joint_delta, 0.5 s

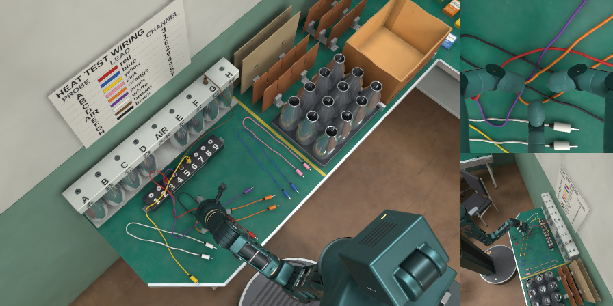R joints -9 0 116 -24 -66 -161, 482 -8 58, 22 -17 -96, -95 20 -25, 26, tips 0 -21 136, 19 11 137, -19 11 137. Torso joints 646. Base. Camera 190 252 1505, 24 -30 -92, -77 -64 1

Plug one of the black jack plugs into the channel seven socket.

R513542524610248437499t500501501i501500500m500500500 B500500500
